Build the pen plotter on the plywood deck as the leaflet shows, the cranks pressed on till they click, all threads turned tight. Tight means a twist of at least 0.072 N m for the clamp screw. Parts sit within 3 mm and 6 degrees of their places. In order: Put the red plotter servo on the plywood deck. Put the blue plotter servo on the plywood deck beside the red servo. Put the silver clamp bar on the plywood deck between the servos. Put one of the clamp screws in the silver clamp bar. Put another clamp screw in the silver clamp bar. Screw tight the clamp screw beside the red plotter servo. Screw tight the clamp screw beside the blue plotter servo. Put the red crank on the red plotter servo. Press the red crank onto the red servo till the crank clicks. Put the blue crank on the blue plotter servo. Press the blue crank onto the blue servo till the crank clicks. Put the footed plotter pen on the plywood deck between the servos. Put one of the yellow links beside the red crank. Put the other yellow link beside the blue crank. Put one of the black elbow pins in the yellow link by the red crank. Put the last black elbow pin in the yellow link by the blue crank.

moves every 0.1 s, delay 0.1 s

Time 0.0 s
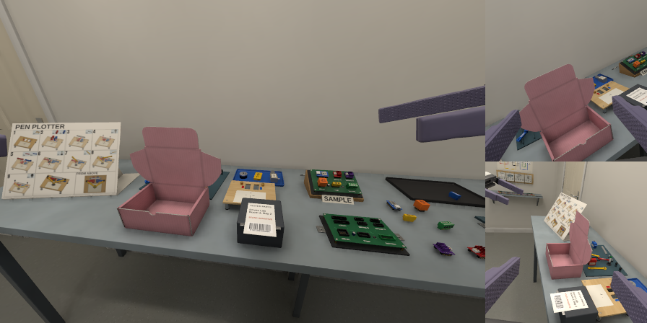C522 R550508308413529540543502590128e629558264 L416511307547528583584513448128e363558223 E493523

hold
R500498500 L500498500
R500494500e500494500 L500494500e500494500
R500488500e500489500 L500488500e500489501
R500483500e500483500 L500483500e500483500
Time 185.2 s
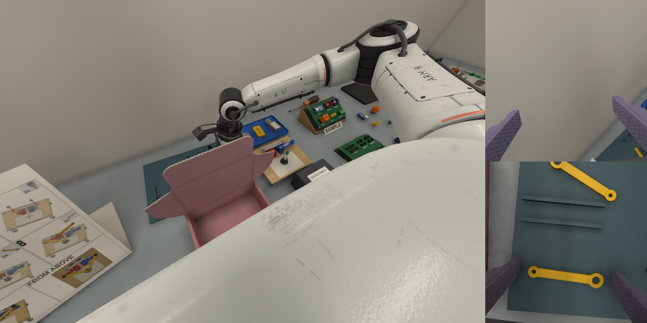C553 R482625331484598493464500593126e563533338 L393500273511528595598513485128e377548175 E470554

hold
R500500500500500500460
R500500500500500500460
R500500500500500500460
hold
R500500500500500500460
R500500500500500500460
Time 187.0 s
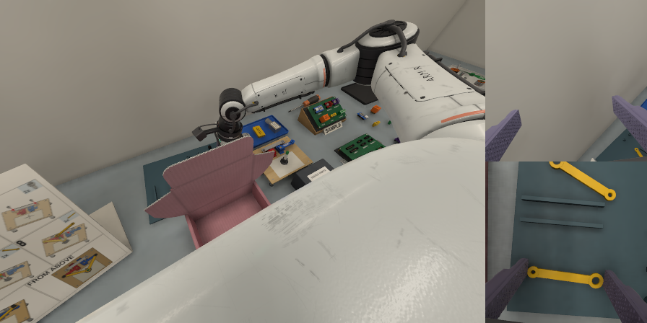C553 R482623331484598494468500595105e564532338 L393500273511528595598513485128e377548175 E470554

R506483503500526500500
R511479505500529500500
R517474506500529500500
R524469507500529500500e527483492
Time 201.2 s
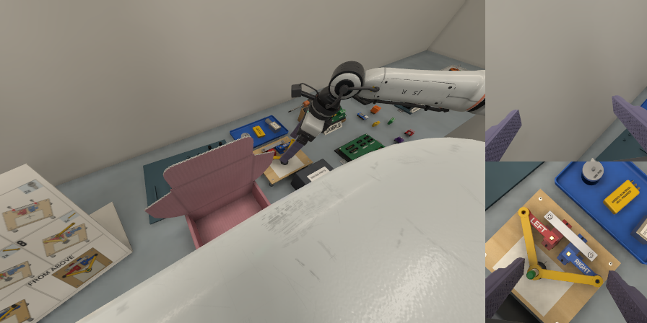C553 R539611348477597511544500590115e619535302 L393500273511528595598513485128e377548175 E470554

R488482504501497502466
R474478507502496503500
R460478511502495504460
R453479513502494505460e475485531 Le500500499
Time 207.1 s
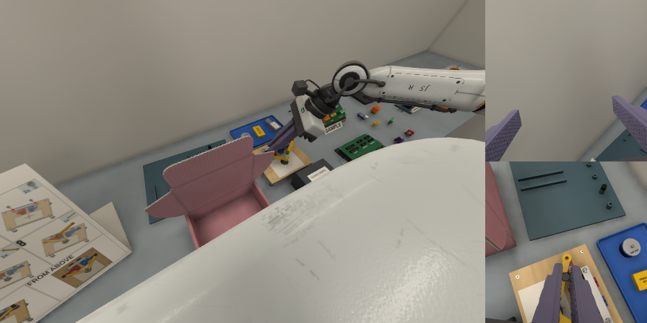C553 R522603339450587500501500600011e619535301 L393500273511528595598513485128e377548174 E470554

hold
R492502500
R484503500
R480503501
R482503501
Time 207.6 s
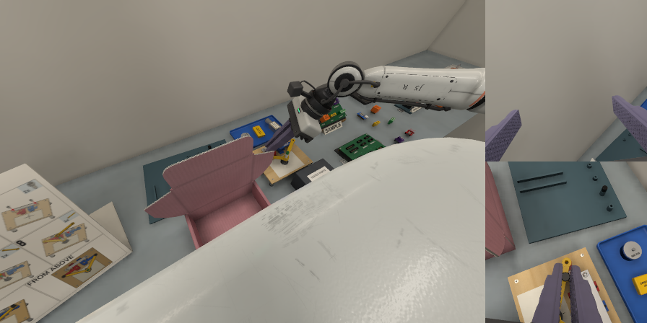C553 R517604339451587500501500600011e616535306 L393500273511528595598513485128e377548174 E470554

R488504500
R494505500
R498503500501500501500
hold
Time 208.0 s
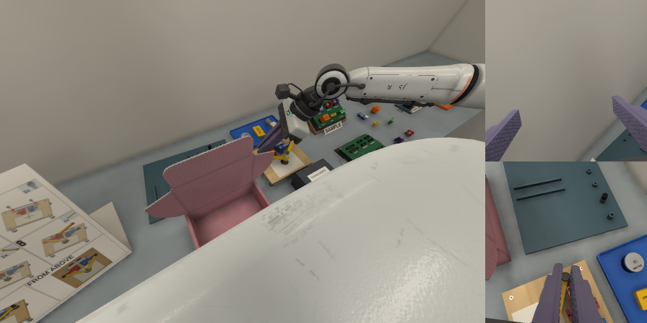C553 R513606340450587501501500600011e614535309 L393500273511528595598513485128e377548174 E470554

R500500500500500500500
R500500500
hold
R500501500
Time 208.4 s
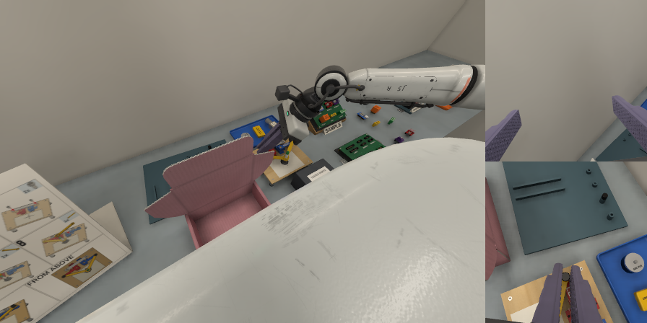C553 R513606340450587501501500600011e614535309 L393500273511528595598513485128e377548174 E470554

R500503500
R500505500
R500506500
hold
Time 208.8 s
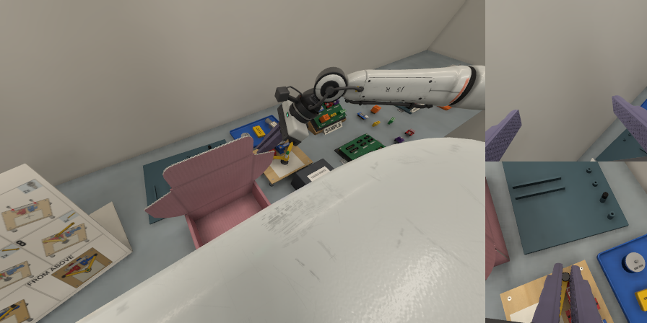C553 R513608340450587501501500600011e614535309 L393500273511528595598513485128e377548174 E470554

hold
hold
hold
R499502500
R499504501
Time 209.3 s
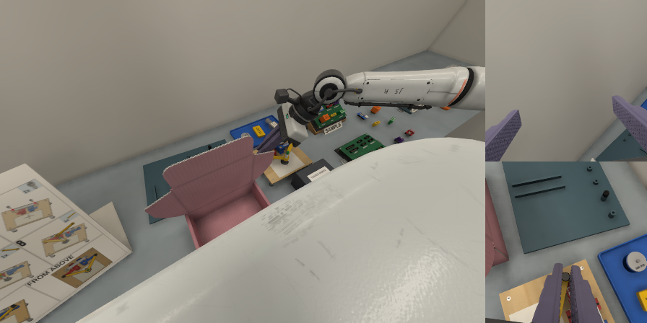C553 R513608340450587501501500600011e614535310 L393500273511528595598513485128e377548174 E470554

hold
hold
hold
R500503500
R500505500
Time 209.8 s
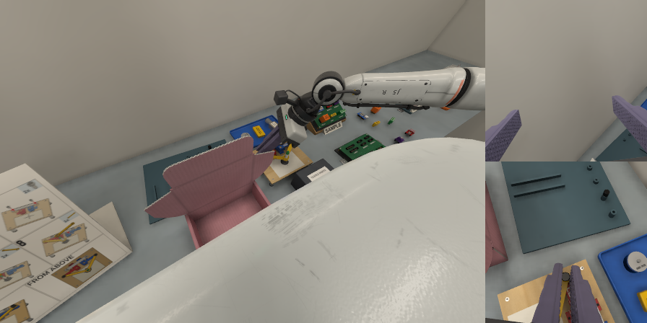C553 R513609340450587501501500600011e613535310 L393500273511528595598513485128e377548174 E470554

R500504500
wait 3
R500500500500500500510
hold
hold
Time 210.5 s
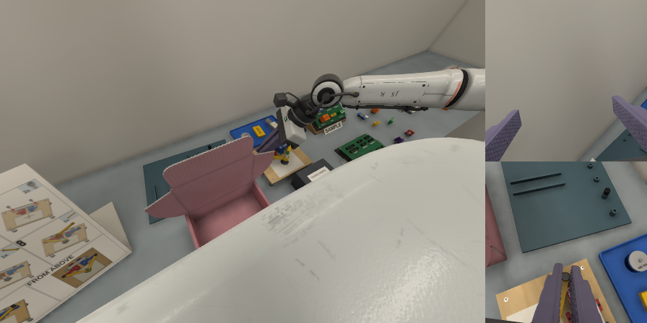C553 R513610340450587501501500600011e613535310 L393500273511528595598513485128e377548174 E470554

hold
hold
hold
R499495500
R497487501
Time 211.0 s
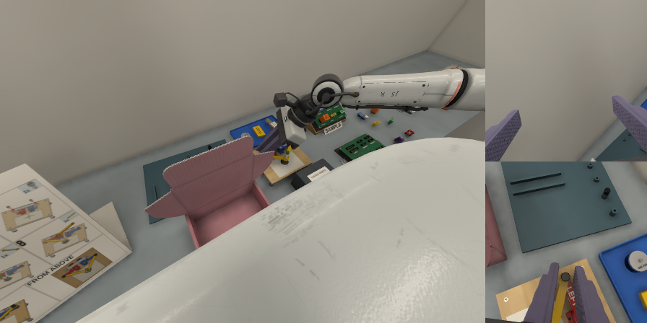C553 R513610340450587501501500600021e613535310 L393500273511528595598513485128e377548174 E470554

R486485505500501500505e491492511 Le500501500
R470490512500502500500
R459495517500502500511
R454500517500502500500
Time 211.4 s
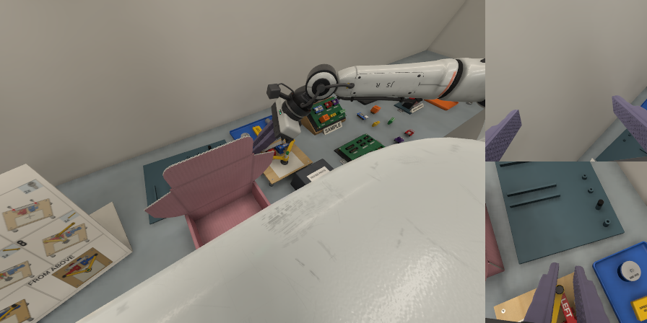C553 R504605343450587502503500600023e604532319 L393500273511528595598513485128e377548175 E470554

R453501517500503500500
R453501518500503501500
R454503518500502501500
R455506517501502500500e457497519
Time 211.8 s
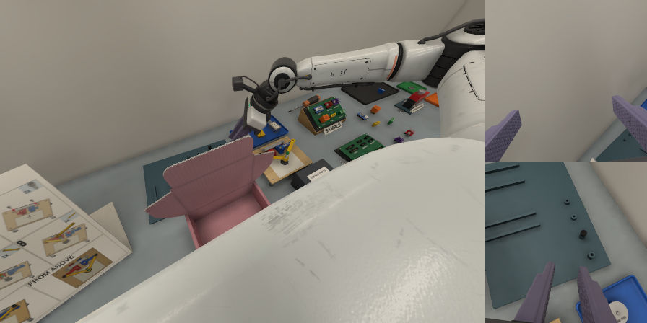C553 R483606351450587503507501600032e585530332 L393500273510528595598513485128e377548174 E470554

R462508515501503500500e460499515
R472506511e472502509
R483505507e483503505
Re495501501
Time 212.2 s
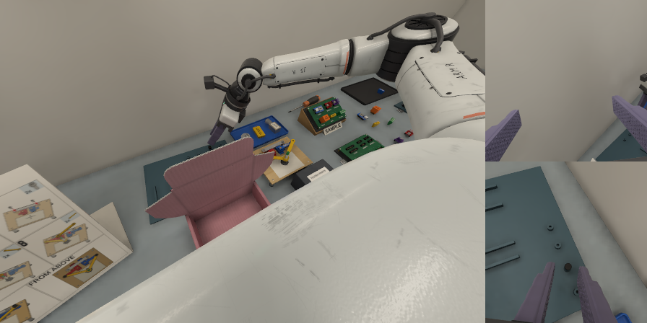C553 R468609357451587504509500600032e571531336 L393501273511528595598513485128e377548175 E470554

hold
hold
R500499500
R498505501500499500500
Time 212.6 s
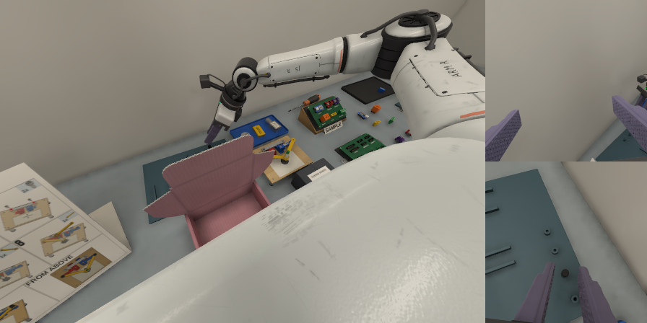C553 R467608357450587505509500600032e571530336 L393499273511528595598513485128e377547174 E470554

R495513501500497500500
R493519501500495500500
R493521501500495501500
R495519501500496501500
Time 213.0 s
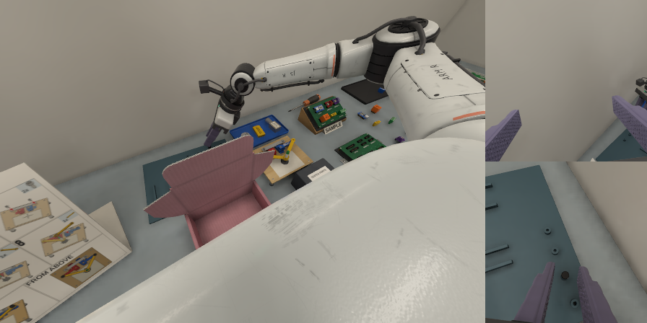C553 R465615357450587502503500600032e568534337 L393500273511528595598513485128e377547174 E470554

R498515500
R499509500
hold
hold
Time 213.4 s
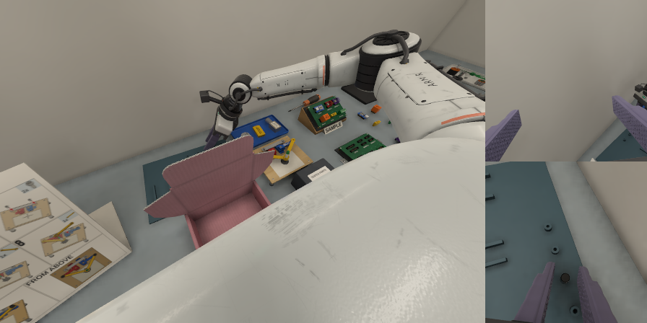C553 R464620357450586501502500600032e566537337 L393500273511528595598513485128e377547174 E470554

hold
R501500500500500500468
hold
hold
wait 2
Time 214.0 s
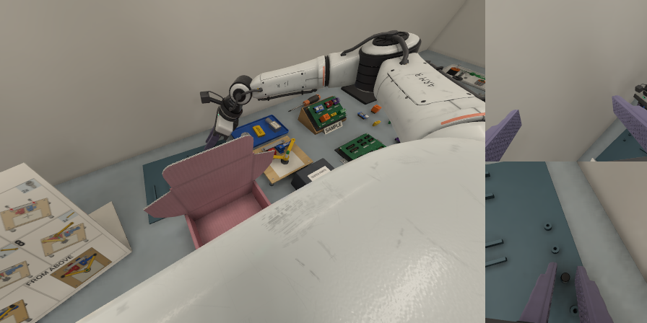C553 R464620357450586501502500600011e567537337 L393500273511528595598513485128e377547174 E470554

hold
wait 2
R500494500
R500489500
R500487500
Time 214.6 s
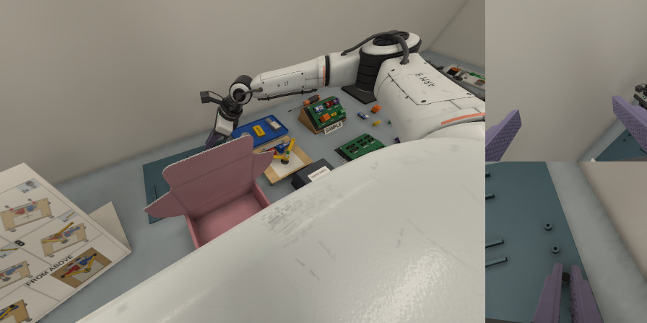C553 R464618357450586501502500600011e567535337 L393500273511528595598513485128e377547174 E470554

R501487500500501499500
R509484500500503499500
R520480500500504498500
R533478499500506498500
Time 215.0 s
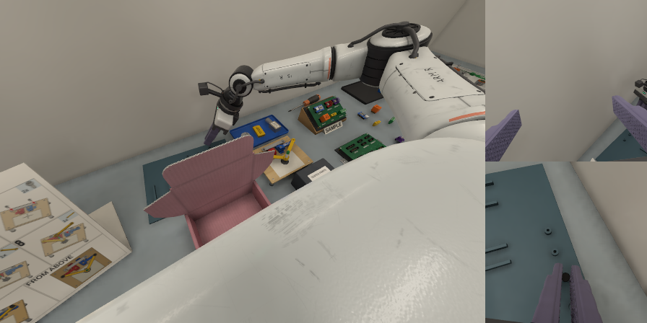C553 R467611357451587502505500600011e572532336 L393500273511528595598513485128e377547174 E470554

R542478499499507498500e539485487
R548480498499508497500
R549482498499508497500
R551488498499507498500
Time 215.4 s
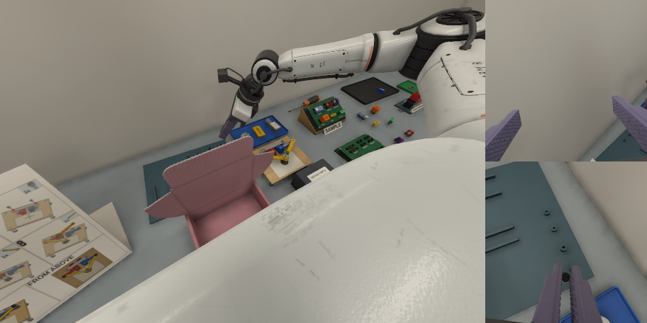C553 R488602357454589508517500598011e590528329 L393500273511528595598513485128e377548175 E470554

R551492498499506498500
R552496497499507498500
R552499497500508499500
R552501497500509500500
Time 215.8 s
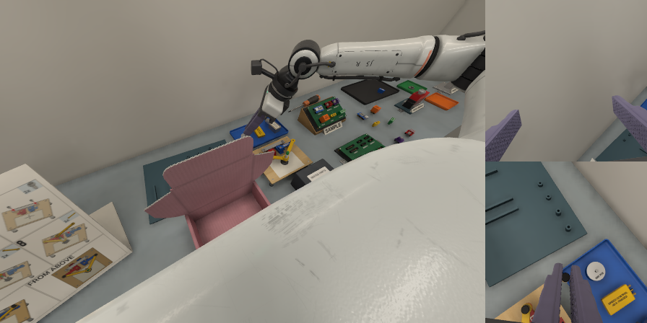C553 R508600356457589512526500596011e608531316 L393500273511528595598513485128e377548174 E470554

R552502497500510501500
R551502497500511502500
R551503497501511502500
R551504497501510502500e523516450
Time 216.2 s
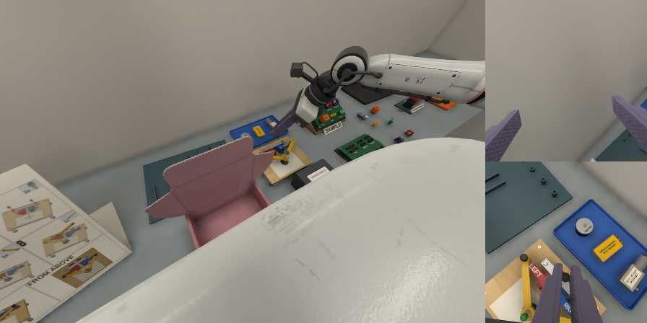C553 R534600354457588520543500590011e623537295 L393500273511528595598513485128e377548174 E470554

R549504498501508502500e517517453
R538504498501505501500
R527504499500503501500
R514503500
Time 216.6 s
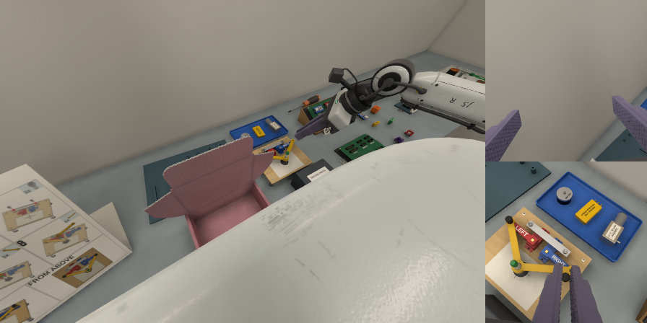C553 R551602353456586525551500586011e628543279 L393500273511528595598513485128e377548175 E470554

hold
hold
hold
hold
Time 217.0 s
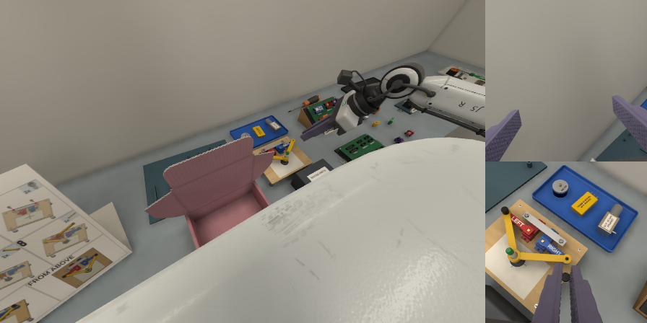C553 R552602353456586525551501586011e628543278 L393500273511528595598513485128e377548175 E470554

hold
R493501504
R486502508
R484502510
R485503509501500500500
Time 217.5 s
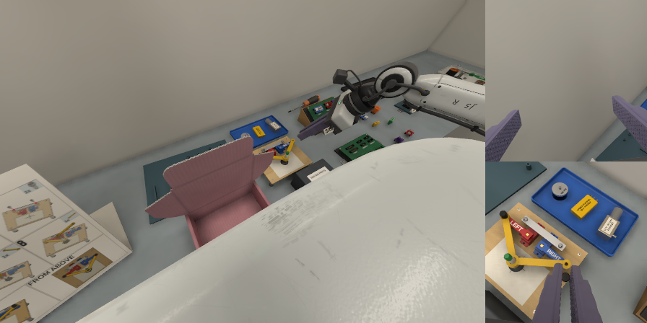C553 R548603356456586525551501586011e627541284 L393500273511528595598513485128e377548174 E470554

R490504506
R495504503
R499503501
hold
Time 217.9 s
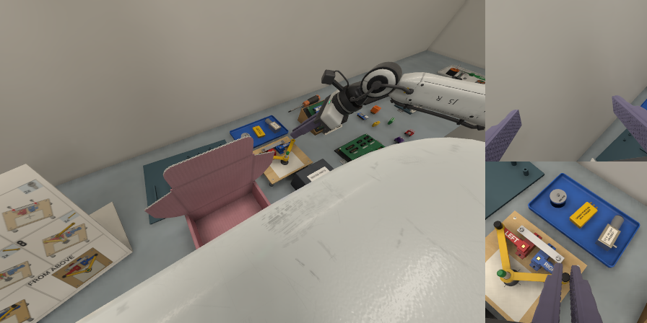C553 R544605358456586526551500586011e626540287 L393500273511528595598513485128e377548174 E470554

hold
hold
R500501500
R499503500
R499505500
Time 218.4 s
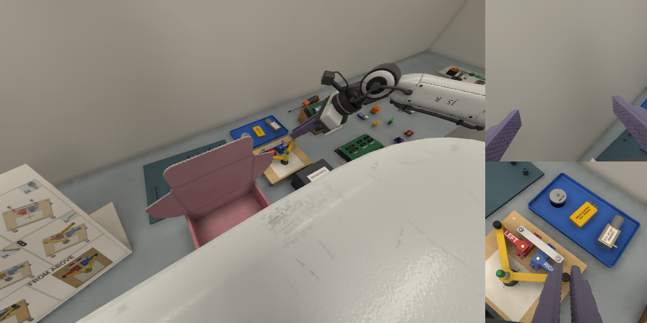C553 R544605358456586526551500586011e626540287 L393500273511528595598513485128e377548174 E470554

R500505500
R500503500
hold
hold
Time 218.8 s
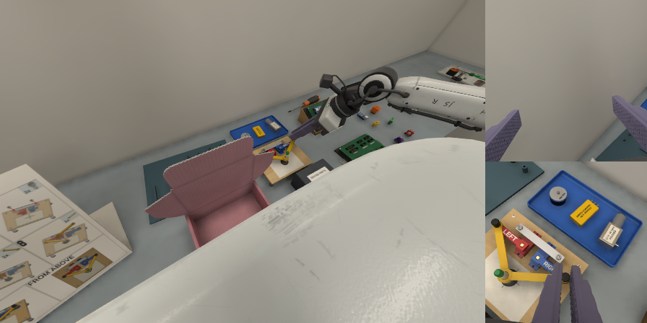C553 R544607358456586526551500586011e626540287 L393500273511528595598513485128e377548174 E470554

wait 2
R500501500
R500501501
R500502501
R499503500
hold
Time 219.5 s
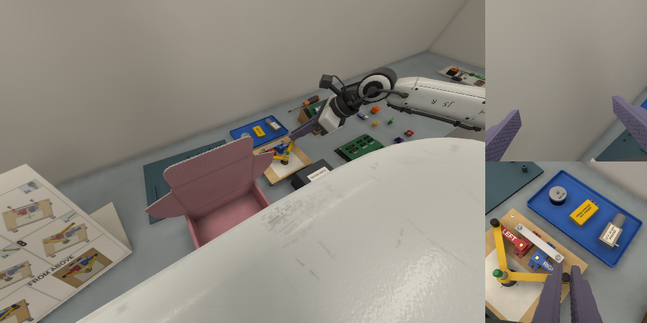C553 R544608358456586526551500586011e626539288 L393500273511528595598513485128e377548174 E470554

R500501500
hold
hold
R500503500
R500505500
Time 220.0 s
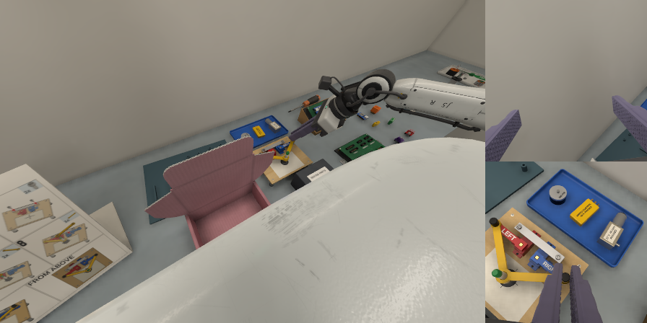C553 R544608358456586526551500586011e626539288 L393500273511528595598513485128e377548175 E470554

hold
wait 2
R500500500500500500510
hold
hold
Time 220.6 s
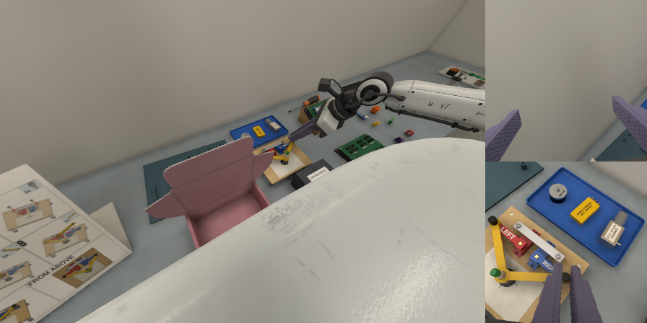C553 R544609358456586526551500586011e626539288 L393500273511528595598513485128e377548174 E470554

hold
hold
hold
R500494499500499500500
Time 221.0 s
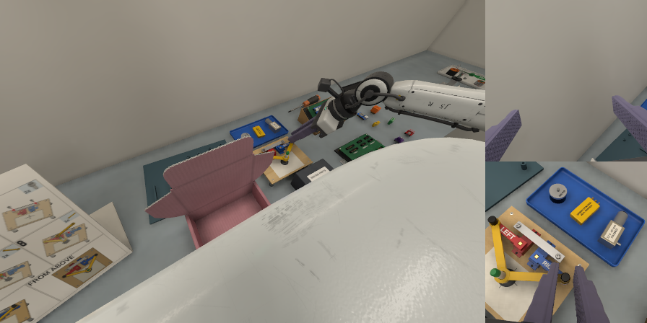C553 R544609358456586526551500586021e626539288 L393500273511528595598513485128e377548174 E470554

R499484498500497500500
R495476494500493500540e500503499
R488472488500487500540e498503504
R482473483500483500540e497500508
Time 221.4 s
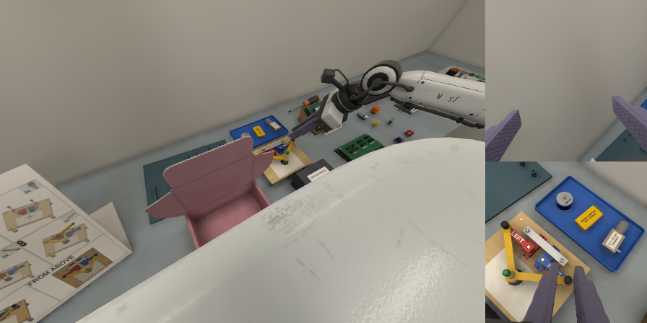C553 R542600355454586521541500591021e626540288 L393500273511528595598513485128e377548174 E470554

R479478479499482500540e496497511
R480483480500484500540e495498511
R481486482500488500540
R487491487500492500535
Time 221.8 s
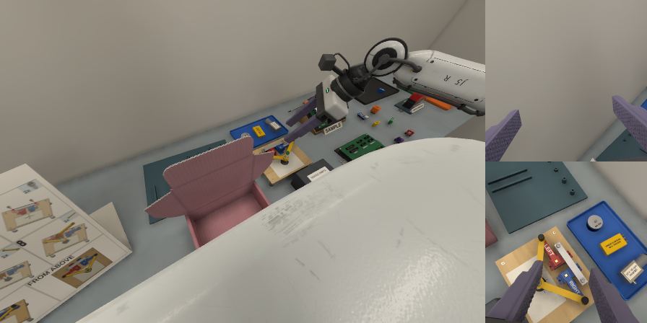C553 R533592347450586510519500598086e624539292 L393500273511528595598513485128e377548174 E470554

R494496495
hold
R500500500
hold
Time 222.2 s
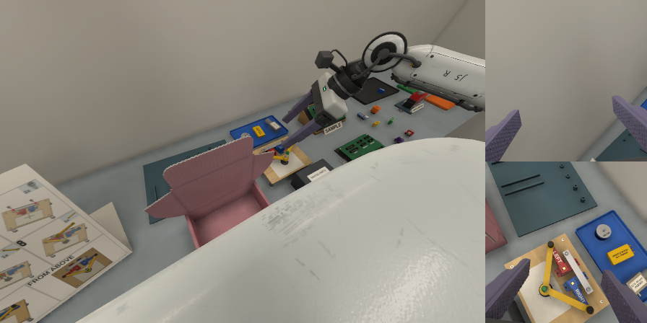C553 R531591345450586508516500599100e624539293 L393500273511528595598513485128e377548174 E470554

hold
hold
hold
hold
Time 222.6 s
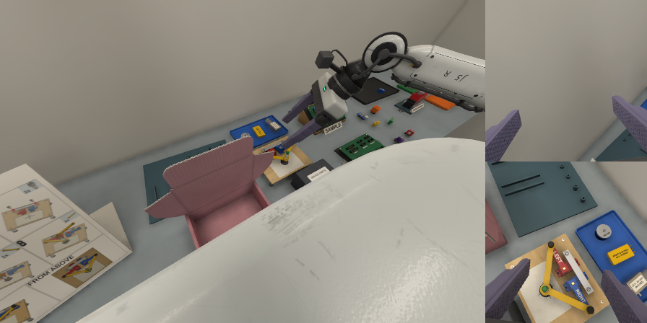C553 R531591345450586508516500599100e624539293 L393500273511528595598513485128e377548174 E470554

hold
hold
hold
hold
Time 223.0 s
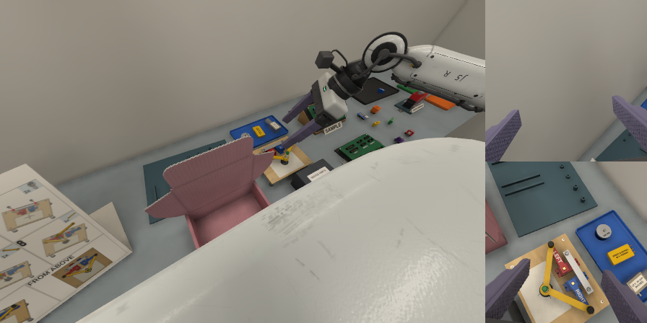C553 R531591345450586508516500599100e624539293 L393500273511528595598513485128e377548174 E470554

done
